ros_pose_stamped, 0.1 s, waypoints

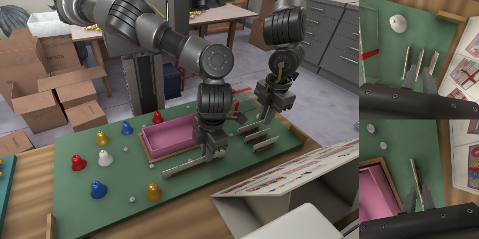R 633 12 60, 0 0 -100, 100 3 0, 15. L 605 238 106, 0 0 -100, 100 3 0, 17. Base. Camera 963 -211 540, -70 29 -66, 38 93 0
right_pose: {position: {x: 0.6335, y: 0.0118, z: 0.0597}, orientation: {x: -0.696, y: -0.718, z: -0.001, w: 0.002}}
right_gripper: {position: 0.0155}
left_pose: {position: {x: 0.6055, y: 0.2377, z: 0.1061}, orientation: {x: -0.698, y: -0.716, z: 0.001, w: 0.001}}
left_gripper: {position: 0.0165}
base: {forward: 0.0000, left: 0.0000, turn_left: 0.000}

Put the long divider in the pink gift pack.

right_pose: {position: {x: 0.6339, y: 0.0139, z: 0.0512}, orientation: {x: -0.693, y: -0.721, z: 0.002, w: 0.003}}
left_pose: {position: {x: 0.6053, y: 0.2380, z: 0.1068}, orientation: {x: -0.696, y: -0.718, z: 0.001, w: 0.000}}
base: {forward: -0.0005, left: 0.0000, turn_left: 0.000}
